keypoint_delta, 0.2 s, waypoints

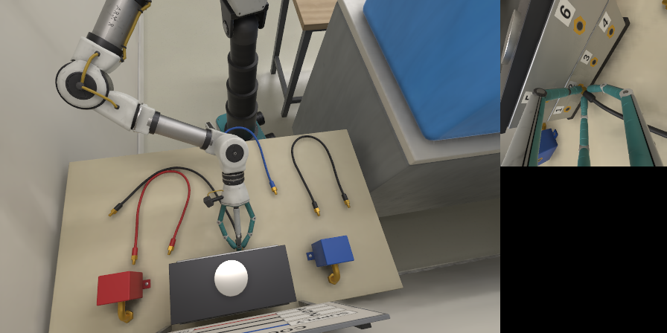R 4 799 95, 9 65 -75, -8 76 65, 14, tips 0 -10 198, 12 8 199, -13 9 199. Base. Camera 1716, 4 91 40, 100 -5 0

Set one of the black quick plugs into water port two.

R499500492499510508501489491t500500501i491496497m508494497 B500499500
